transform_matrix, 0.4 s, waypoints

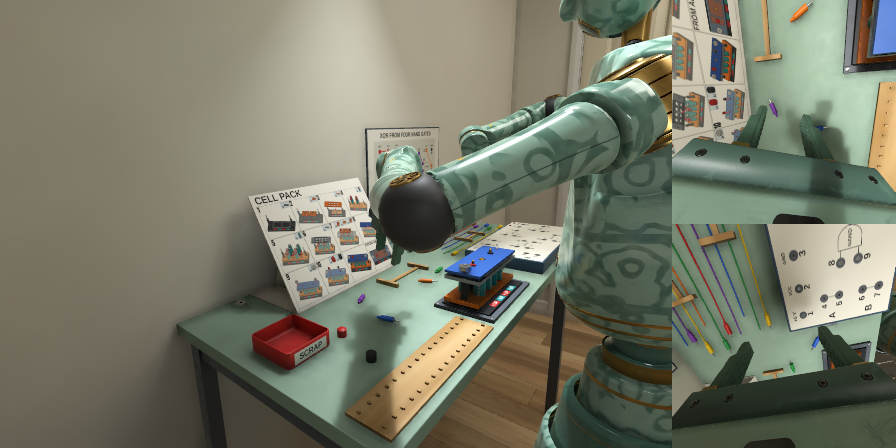R 417 -299 154, 0 1 -100, -99 12 0, 92. L 471 147 135, 27 -27 -92, -86 37 -36, 47. Base. Camera 99 856 388, 57 -79 -22, -82 -58 -5
right matrix: -0.122 -0.993 0.005 0.417 -0.993 0.122 0.008 -0.299 -0.008 -0.004 -1.000 0.154; gripper: 0.092
left matrix: -0.440 -0.855 0.273 0.471 -0.888 0.372 -0.269 0.147 0.129 -0.361 -0.924 0.135; gripper: 0.047
base: 0.000 0.000 0.000

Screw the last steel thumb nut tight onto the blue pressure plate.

left matrix: -0.040 -0.944 0.327 0.502 -0.945 -0.070 -0.319 0.162 0.324 -0.322 -0.890 0.136
